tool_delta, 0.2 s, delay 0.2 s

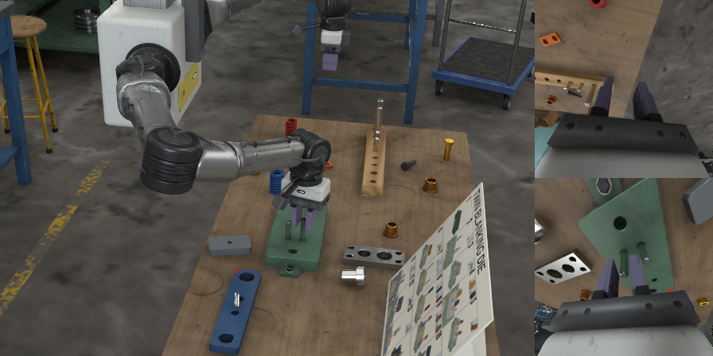R 104 923 1473, 0 100 1, -91 0 40, 21. L 196 795 2096, 0 100 1, 15 -1 99, 34. Base. Camera 1003, 1 49 87, 100 -3 0

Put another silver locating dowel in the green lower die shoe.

R500499477500500500500 L500500500 B500500500
